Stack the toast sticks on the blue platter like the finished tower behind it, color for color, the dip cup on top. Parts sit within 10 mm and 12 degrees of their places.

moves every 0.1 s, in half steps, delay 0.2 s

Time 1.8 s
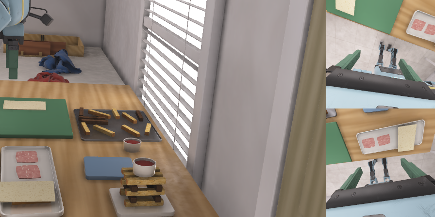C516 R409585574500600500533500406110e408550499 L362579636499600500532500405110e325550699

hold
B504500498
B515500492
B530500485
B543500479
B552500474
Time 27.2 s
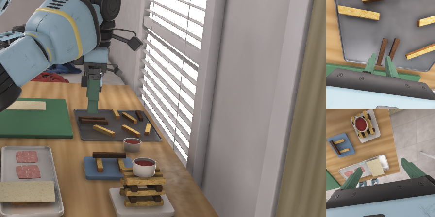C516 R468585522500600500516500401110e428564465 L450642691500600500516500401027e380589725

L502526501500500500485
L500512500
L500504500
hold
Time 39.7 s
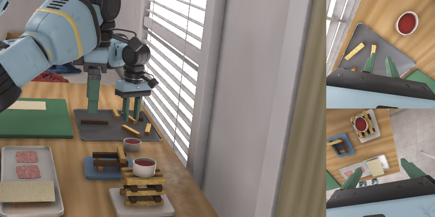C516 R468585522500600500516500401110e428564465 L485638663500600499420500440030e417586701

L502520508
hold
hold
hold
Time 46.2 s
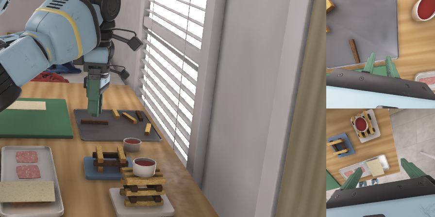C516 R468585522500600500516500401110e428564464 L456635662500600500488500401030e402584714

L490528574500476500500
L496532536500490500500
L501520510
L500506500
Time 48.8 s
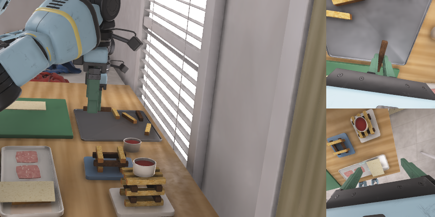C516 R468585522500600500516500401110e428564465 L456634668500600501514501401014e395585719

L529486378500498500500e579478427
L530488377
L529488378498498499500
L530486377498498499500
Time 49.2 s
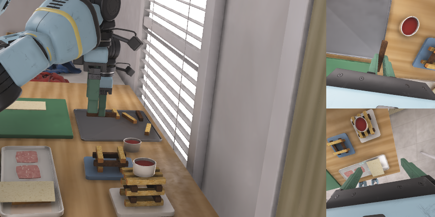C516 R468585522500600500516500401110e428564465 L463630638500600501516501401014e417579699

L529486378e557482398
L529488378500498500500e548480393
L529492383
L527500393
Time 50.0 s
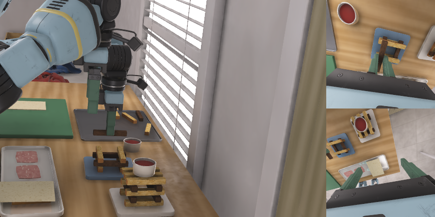C516 R468585522500600500516500401110e428565465 L473629595500600501518501402014e435576662

hold
hold
hold
hold
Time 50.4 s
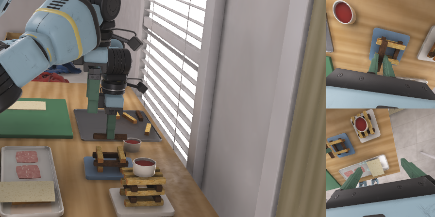C516 R468585522500600500516500401110e428565465 L473630594500600500518500402014e435578661

L502516501500498500500
L502528501
L502530501
L502522501
L500516500
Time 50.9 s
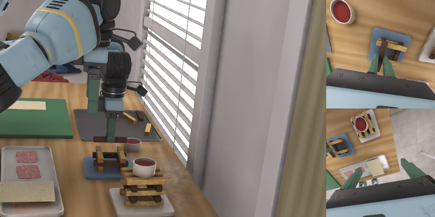C516 R468585522500600500516500401110e428565465 L474634594500600500518500402014e436580662

L500510500500500500513
hold
hold
hold
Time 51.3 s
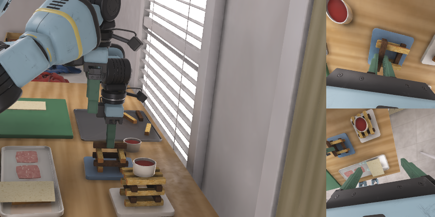C516 R468585522500600500516500401110e428565465 L474637594500600500518500402020e436582662

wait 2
L500482500498500499500
L499462504498500499540e495476504
L504452538500500500540e487468527
L510456576500500500540
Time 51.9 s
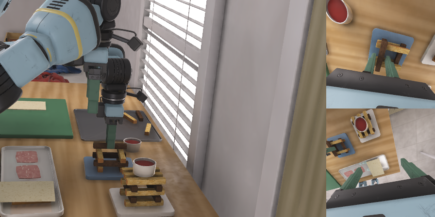C516 R468585522500600500516500401110e428564465 L474635595500600500518500402027e435579663

L515478605499500502540
L518496619500500500540
L516510622500498500536e468512582
L516512622e464510577
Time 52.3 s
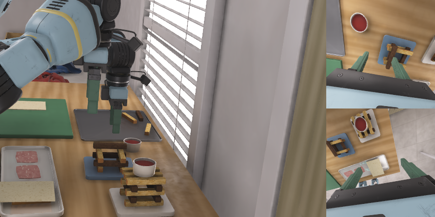C516 R468585522500600500516500401110e428565465 L476628612500600499519499402081e430578678

L517512624e462508569
L516514622e461514563
L517510624e465512554
L517508624e464508548
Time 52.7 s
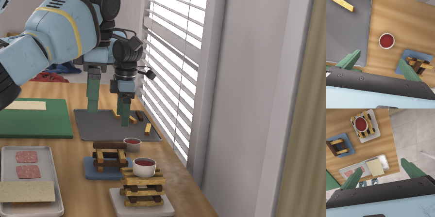C516 R468585522500600500516500401110e428564464 L480630639500600499519499402110e422580694

L517510624
L516512622
L517512624
L517512624500498500500e485508519
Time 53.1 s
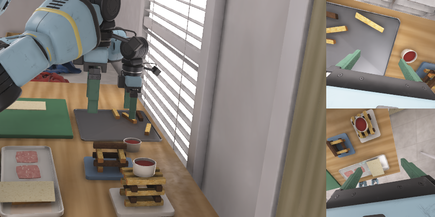C516 R468585522500600500516500401110e428564465 L484632663500600499519499402110e416582701

L517510621e487504513
L517512621e497504505
L517518614
L514524602
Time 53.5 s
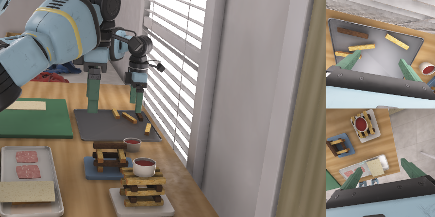C516 R468585522500600500516500401110e428564464 L488635694500600499520499402110e412585706

L511532567
L508530529
L503518507
hold
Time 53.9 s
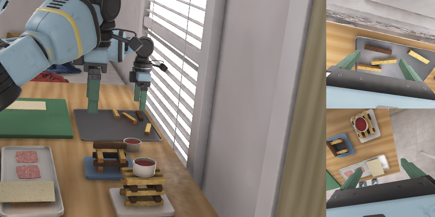C516 R468585522500600500516500401110e428564464 L491641712500600499520499402110e414588704

hold
hold
hold
L503520502
L505538503502500501500
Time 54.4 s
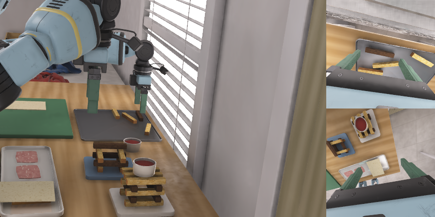C516 R468585522500600500516500401110e428564464 L491642713500600499520499402110e414589705

L503540502
L503526499500502500480
L500512500
L498502499500500500500
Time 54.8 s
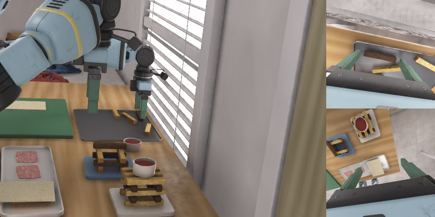C516 R468585522500600500516500401110e428564464 L492648713500600500520500402110e415592704

hold
hold
hold
L499482502
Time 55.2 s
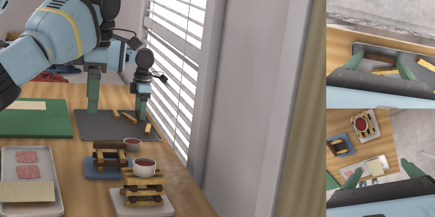C516 R468585522500600500516500401110e428564464 L492649713500600500519500402091e415592704

L499462497500502500500
L497438472501512498500
L493426441501522498500e489460510
L490442410500528500500e492462505
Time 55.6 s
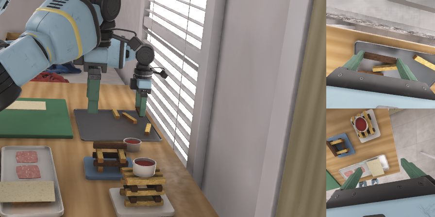C516 R468585522500600500516500401110e428564464 L491644712500600500518500402091e415591704

L486470386499534502500
L488484375500540500500
L488492375500542500500
L489490374500544500500
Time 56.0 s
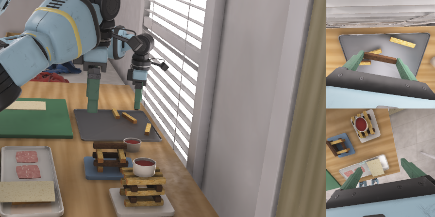C516 R468585522500600500516500401110e428564465 L489633691500600500494500400091e413584705

L488492373499548502500e527490470
L488492373499548502500e530488462
L488490373500548500500e534490455
L486490371500550500500e535490449
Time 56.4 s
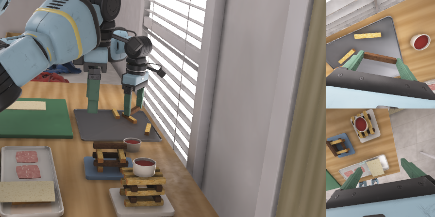C516 R468585522500600500516500401110e428564465 L486631663500600501460501408091e417583701

L486490374500550500500e537492443
L488492373499550502500e539492432
L488492373499548502500
L488490373500546500500
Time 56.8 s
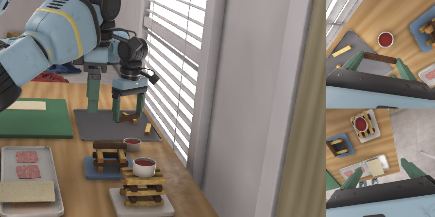C516 R468585522500600500516500401110e428564465 L482629632500600501426500433091e427580685

L488490375498544499500
L486492374498540499500e527492410
L486492374500536500500e522492404
L487498377500534500500e517498401
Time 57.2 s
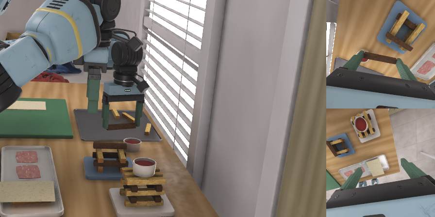C516 R468585522500600500516500401110e428564465 L479627604500600500408500461091e434579667

L489506388500528500500e509498406
L492520428500516500500e505510441
L497524467498506499500e504514476
L501518491
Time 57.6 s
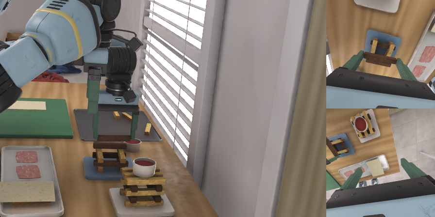C516 R468585522500600500516500401110e428564465 L476628581500600501402500481091e437579647

hold
L500500500500500500500
hold
hold
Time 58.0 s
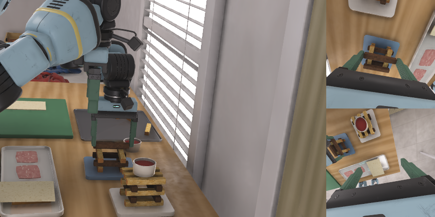C516 R468585522500600500516500401110e428564465 L476631580500600500402500482091e437581646

hold
L501510503
L501522503
L501526503
L500524500
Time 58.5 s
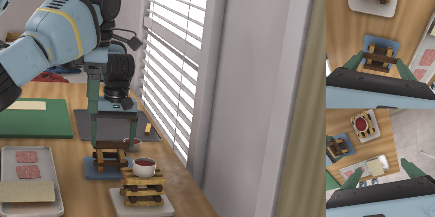C516 R468585522500600500516500401110e428564465 L476632580500600500402500482091e437581647

L500516500
L500510500500502500519
L500504500
hold
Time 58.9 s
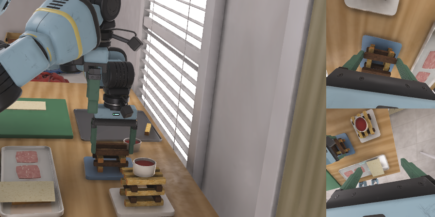C516 R468585522500600500516500401110e428564465 L477637580500600500402500482091e438584647

hold
hold
hold
L498482499500498500500
L498464506502498501460
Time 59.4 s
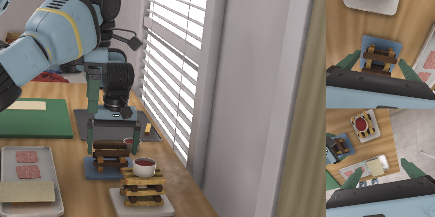C516 R468585522500600500516500401110e428564465 L477637580500600500402500482110e438584647

L502454542500496500460
L504458581500494500460e491476573
L506476611500492500460e484486594
L505498625500492500460e481500602
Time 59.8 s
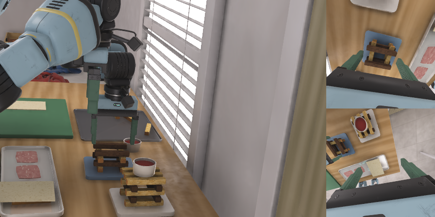C516 R468585522500600500516500401110e428564464 L477628589500600500402500479080e436580655

L504512629501490503464e473506604
L505508628500488500500
L505510625500488500500
L504512626502488501500
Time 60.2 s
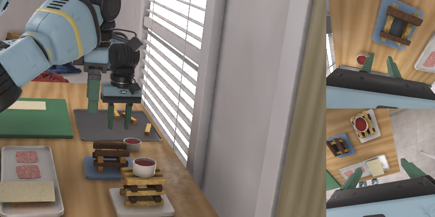C516 R468585522500600500516500401110e428564465 L478629617500600500404500472030e431580678

L505512628502488501500e456506579
L506512626500488500500
L505510628500488500500
L504510629500488500500
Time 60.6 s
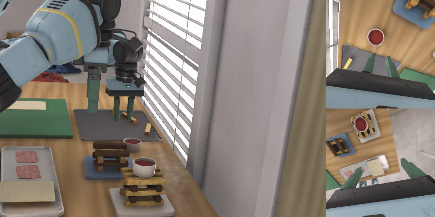C516 R468585522500600500516500401110e428564465 L480632644500600500407500463030e421583695

L506510626500488500500e457508548
L505512628500488500500e461506541
L505512628500490500500e463504535
L505512625502490501500
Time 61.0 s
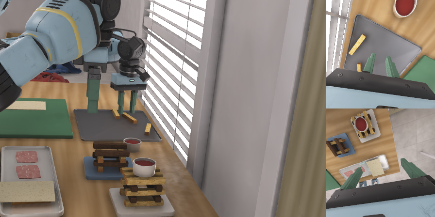C516 R468585522500600500516500401110e428564465 L481634673500600499411500455030e411585707

L505514620503490499500
L503526609500492500500
L504530572
L503532533
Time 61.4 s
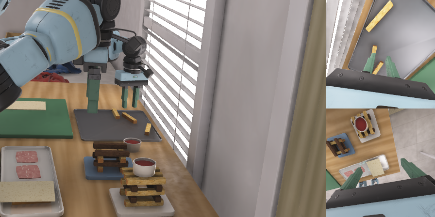C516 R468585522500600500516500401110e428564465 L482638699500600500414499449030e406588712

L502520508503500499500
L500506500
hold
hold
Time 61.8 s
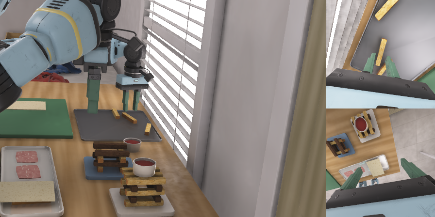C516 R468585522500600500516500401110e428564465 L482642703500600500414500448030e406590712

hold
L500518500
L499536502
L499538502498502499500
L502526501498502499482
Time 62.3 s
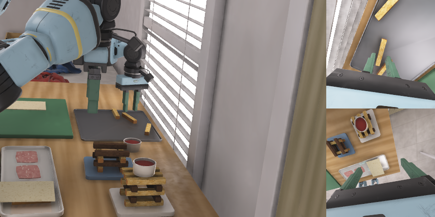C516 R468585522500600500516500401110e428564465 L482645703500600500414500448030e405592712

L500514500500500500500
hold
hold
hold
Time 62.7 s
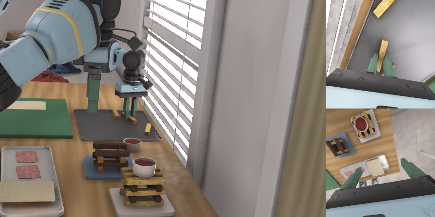C516 R468585522500600500516500401110e428564465 L482649704500600500414500449014e405593713

hold
L502484501e501486498
L502462497e502474497
L500430478500504500500
L496416455500506500500
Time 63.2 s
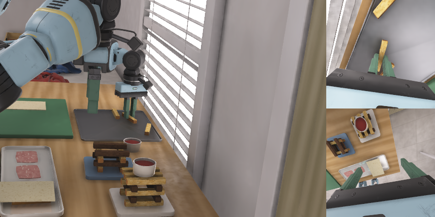C516 R468585522500600500516500401110e428564465 L482647704500600500414500449014e405591712

L495432420500508500500
L495458390500508500500
L496478378500510500500e527484477
L494486374500512500500e531484470
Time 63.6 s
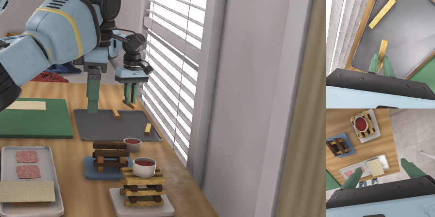C516 R468585522500600500516500401110e428564464 L482633694500600500412500452014e406586711

L492488373500512500500e536486464
L494486374500512500500
L494488374499512502500
L494490374499512502500
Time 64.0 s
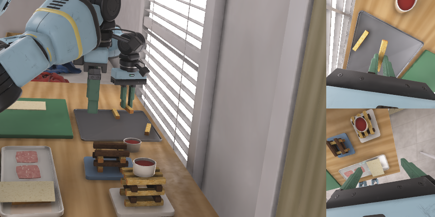C516 R468585522500600500516500401110e428564465 L480629666500600500408501460014e413583705

L494490374500512500500e543486437
L494488374500512500500e544484429
L493488376500512500500e541482422
L494488374499512502500
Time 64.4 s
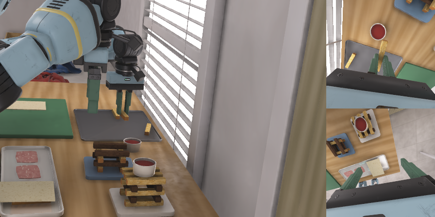C516 R468585522500600500516500401110e428564465 L478626635500600501405500469014e426579688

L494486377498510499500
L494486374498510499500
L493496379500508500500e527494400
L494504391500506500500e517496411
